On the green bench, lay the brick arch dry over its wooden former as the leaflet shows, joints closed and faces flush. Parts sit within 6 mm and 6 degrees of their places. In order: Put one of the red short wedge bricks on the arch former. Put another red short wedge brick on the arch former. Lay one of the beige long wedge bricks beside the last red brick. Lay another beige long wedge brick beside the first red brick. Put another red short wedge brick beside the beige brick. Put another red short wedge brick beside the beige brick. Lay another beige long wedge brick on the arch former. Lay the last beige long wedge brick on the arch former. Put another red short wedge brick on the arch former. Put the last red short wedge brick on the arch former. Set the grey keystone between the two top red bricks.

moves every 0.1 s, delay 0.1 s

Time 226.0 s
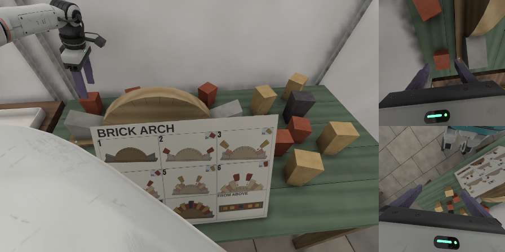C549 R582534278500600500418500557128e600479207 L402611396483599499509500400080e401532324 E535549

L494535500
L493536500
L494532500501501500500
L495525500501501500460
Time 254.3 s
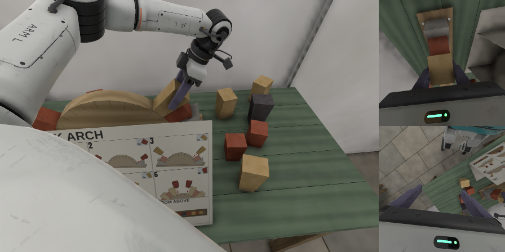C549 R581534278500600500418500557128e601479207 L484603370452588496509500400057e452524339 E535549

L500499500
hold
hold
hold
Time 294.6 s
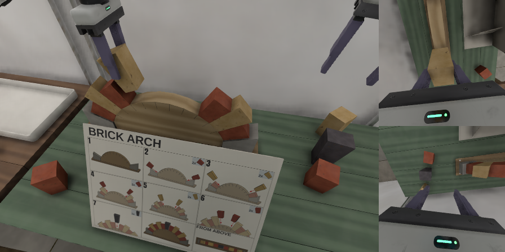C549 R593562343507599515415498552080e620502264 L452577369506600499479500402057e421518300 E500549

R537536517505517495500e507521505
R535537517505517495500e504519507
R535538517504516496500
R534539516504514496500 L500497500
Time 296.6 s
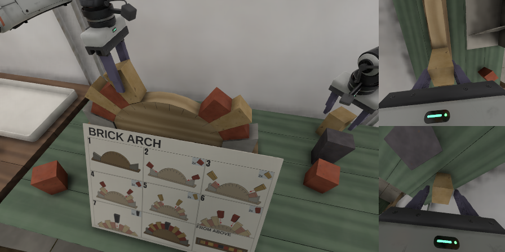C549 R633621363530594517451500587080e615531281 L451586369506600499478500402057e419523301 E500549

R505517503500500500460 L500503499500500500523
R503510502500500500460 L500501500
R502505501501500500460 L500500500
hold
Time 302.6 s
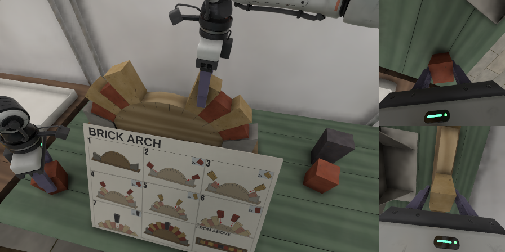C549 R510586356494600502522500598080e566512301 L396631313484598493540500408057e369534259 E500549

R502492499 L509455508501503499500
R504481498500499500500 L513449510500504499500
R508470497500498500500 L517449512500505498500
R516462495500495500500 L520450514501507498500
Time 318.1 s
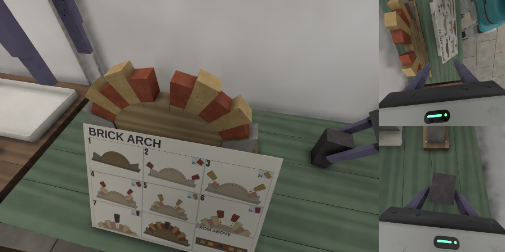C549 R611625336454587520540500592080e632535255 L453537316504600499478500402080e394491273 E500549

R498505501500500500460
R500502501500500500460
R500500501501500500460
R500500501501500500490
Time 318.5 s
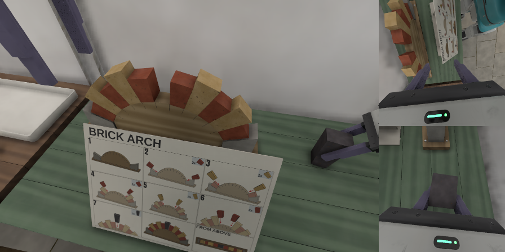C549 R610627336454587520540500592057e632536256 L453537316504600499478500402080e394491273 E500549

R500499501500500500490
R500494501500500500490
R498486502
R490470503501499500500
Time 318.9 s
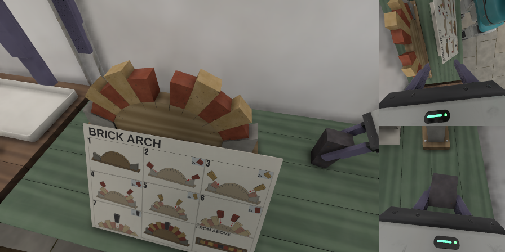C549 R610626336454587519540501592057e632535255 L453537316504600499478500402080e393491272 E500549

R482458504501498500500
R474451505501497501500e501485496
R469452506500497501500e499484501
R465456507500497500500
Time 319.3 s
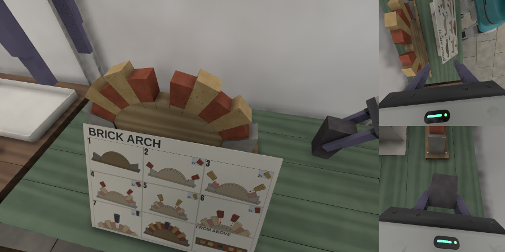C549 R602609338454587519537500593057e633530253 L453537316504600499478500402080e393491272 E500549

R463460507500497500500
R461460508501497500500
R461460507
R461460508500498500500
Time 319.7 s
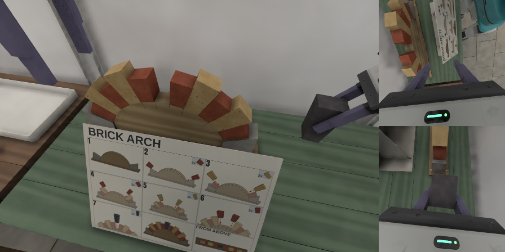C549 R585592341454587517533499594057e630524257 L453537316504600499478500402080e393491272 E500549

R462461508e489482517
R462461509501499501500e488482517
R462461509501499500500e486481517
R460462508501499500500e484481518
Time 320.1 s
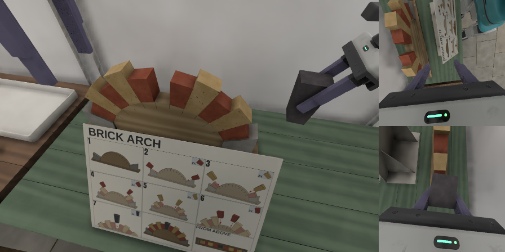C549 R569576345454587516532499595057e625516265 L453537316504600499478500402080e394491272 E500549

R459462508501500501500e483481517
R459463508501500502500e482483517
R458464508501499503500e480483517
R457466507e478483517
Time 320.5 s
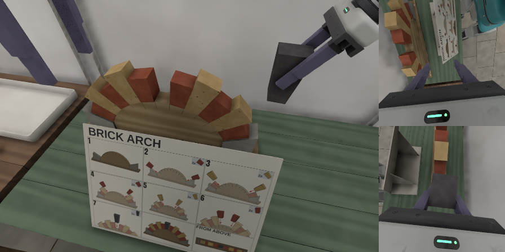C549 R551561349453587516531499595057e617508273 L453537316504600499478500402080e394491272 E500549

R457466507501499502500e475482517
R456469508501498501500e471482519
R454473508500498500500e466484520
R451482509e463487521
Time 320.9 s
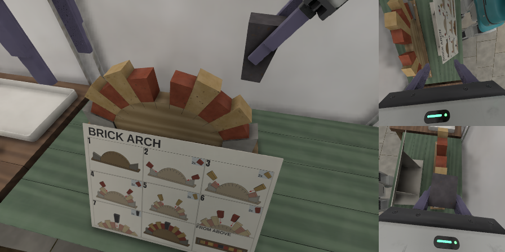C549 R531548352451586515528500596057e603501282 L453537316504600499478500402080e394491272 E500549

R449489510500498500500e461491520
R449498510500498500500e460496520
R450506511500498500500e460501519
R451512511501498500500e460505518
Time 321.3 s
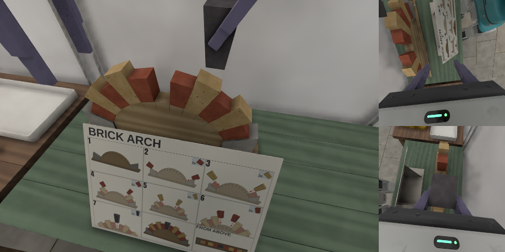C549 R509546357452587512526501597057e585499291 L453537316504600499478500402080e394491272 E500549

R452515511501498500500e459508516
R453518510e459511514
R455519510500499501500e459513512
R464518508
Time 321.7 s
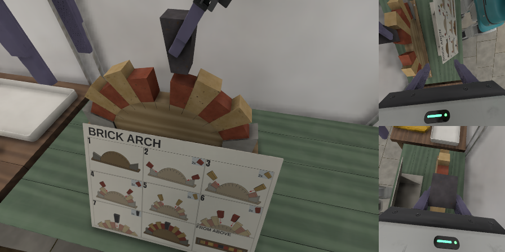C549 R488554362452587511523501597057e566504298 L453537316504600499478500402080e394490272 E500549

R475515506501499500500
R489508503
hold
hold
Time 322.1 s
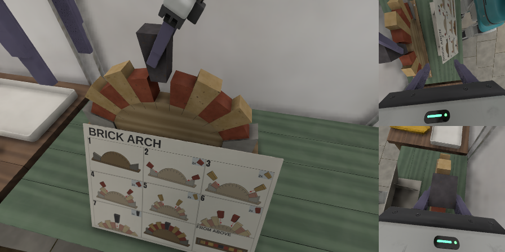C549 R478560364452587511522500598057e559507299 L453537316504600499478500402080e394491272 E500549

hold
hold
hold
hold
hold
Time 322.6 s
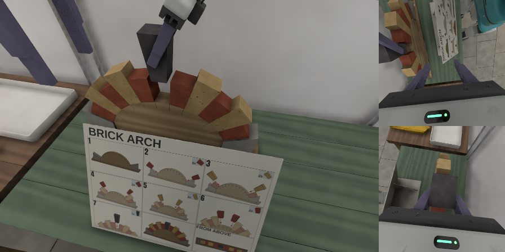C549 R478560364452587511522500598057e560507299 L453537316504600499478500402080e394491272 E500549

hold
R500508498500500501500
R500519498
R501526498
R501526499501500501500
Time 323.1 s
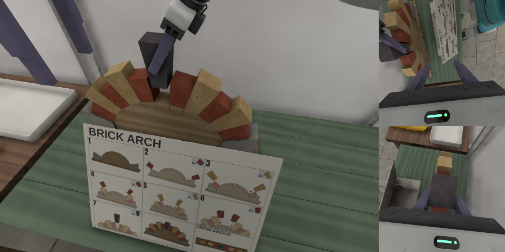C549 R478568363451586511522500598057e562510300 L453537316504600499478500402080e394491272 E500549

R500524499
R500520499
R500513499
R501506499
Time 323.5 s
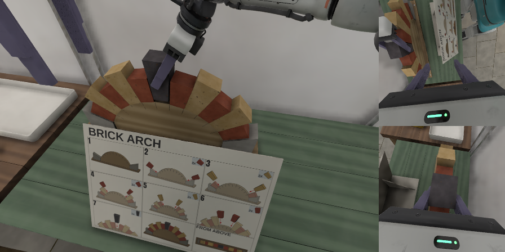C549 R478578363450586511522500598057e564515301 L453537316504600499478500402080e394491272 E500549

R501501499500500500500
R500503500500500500523
R500501500
R500500499
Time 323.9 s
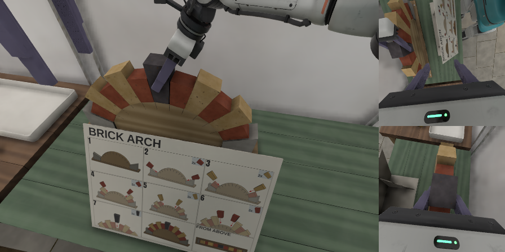C549 R478579364451586511522500598060e563516302 L453537316504600499478500402080e394491273 E500549

hold
hold
hold
R501500500
R503495500
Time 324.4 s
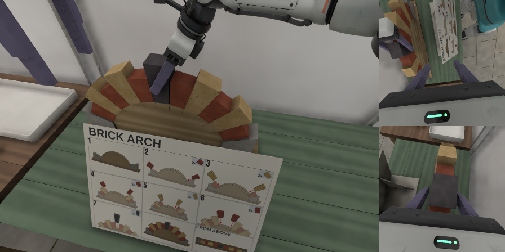C549 R478579363450586511522500598080e564515302 L453537316504600499478500402080e394491273 E500549

R506487499
R509474498
R511461497
R510452497
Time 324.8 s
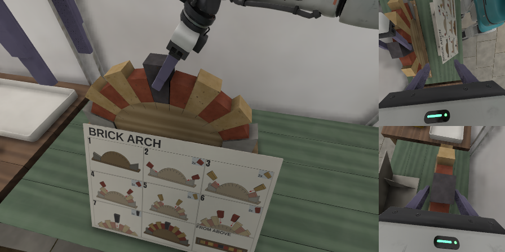C549 R481571363450586512522499598080e567510300 L453537316504600499478500402080e394491273 E500549

R508448497e498475491
R506446496
R505446496
R508447493
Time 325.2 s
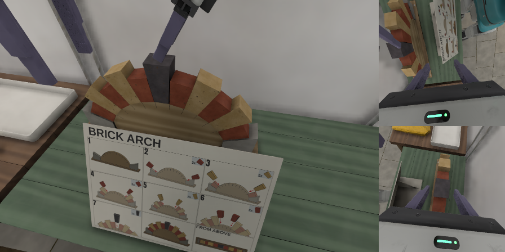C549 R485548361450586511522500598080e565500296 L453537316504600499478500402080e394491273 E500549

R511449490
R517453484
R522458478
R529465474
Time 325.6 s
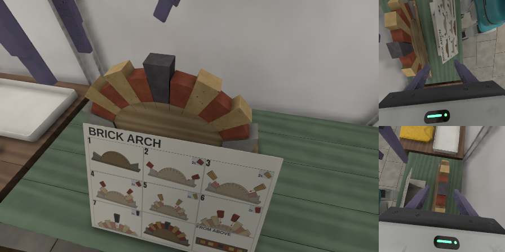C549 R491526356450586512522499598080e569491291 L453537316504600499478500402080e394491273 E500549

R534473470
R538484467499500499500e543487477
R539495465499500498500
R537510465
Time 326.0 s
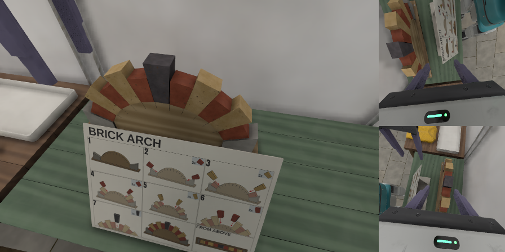C549 R506516342451586512522499597080e588486281 L453537316504600499478500402080e394491273 E500549

R532523467499499500500
R524536472499499501500
R514542478
R503539486e519513493
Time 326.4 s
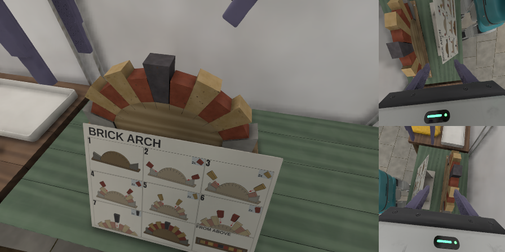C549 R518527329451586512522499598080e606492273 L453537316504600499478500402080e393491273 E500549

R496530493e508507498
R496517498
hold
hold
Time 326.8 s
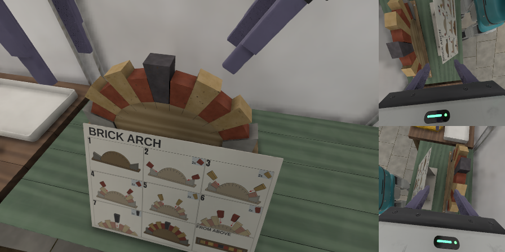C549 R517538326451586511522500598080e609494273 L453537316504600499478500402080e394491273 E500549

hold
hold
R500500500
hold
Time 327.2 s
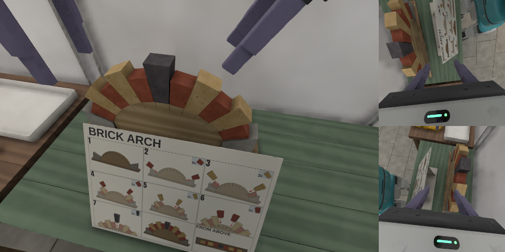C549 R517538326451586511521500598080e608494273 L453537316504600499478500402080e394491273 E500549

hold
hold
hold
hold
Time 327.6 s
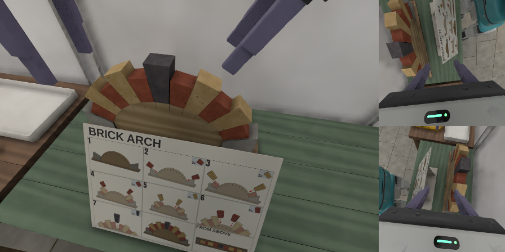C549 R517538326451586511521500598080e608494273 L453537316504600499478500402080e394491273 E500549

done
